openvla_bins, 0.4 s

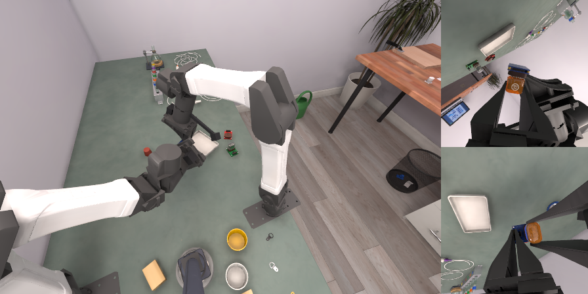R -116 -16 677, -31 61 73, -41 61 -68, 4. L -120 2 644, 29 -55 78, -54 -77 -34, 30. Camera 640, 0 -63 -78

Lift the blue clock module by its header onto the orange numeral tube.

127 129 127 127 127 128 0 125 130 130 131 127 130 68
